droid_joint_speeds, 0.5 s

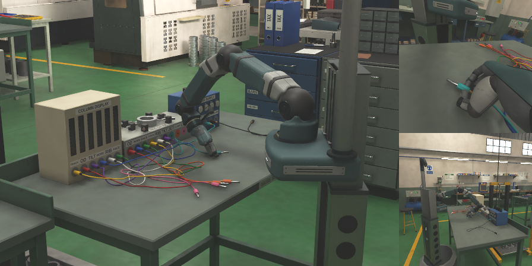R joints 50 65 71 90 -136, 314 -354 -5, -50 -5 -86, -11 99 0, 0, tips 18 36 104, 19 57 106, 7 44 69. Torso joints 665. Base. Camera 295 1942 767, 4 -96 -28, -100 -4 0

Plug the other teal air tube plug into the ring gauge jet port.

[0.12, -0.25, 0.31, -0.05, 0.00, 1.00, -0.001, -0.004, 0.004, 0.000, 0.005, 0.003, 0.000, 0.000, -0.009, 0.000, 0.000, 0.000, 0.000]
